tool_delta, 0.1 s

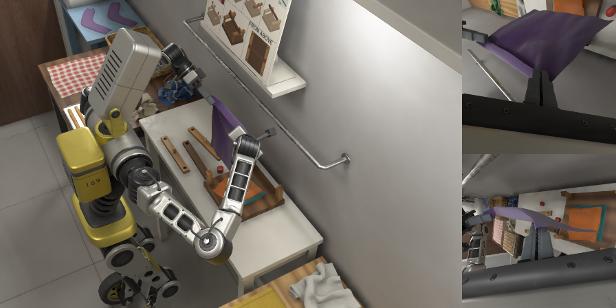R 56 1142 1221, -2 60 80, 65 61 -44, 2. L -53 1141 1420, 65 61 -44, -3 61 79, 2. Base. Camera 1485, 1 70 71, 100 -1 0

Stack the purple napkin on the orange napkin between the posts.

R500519480499499501498 L499480517500501499498 B500500500
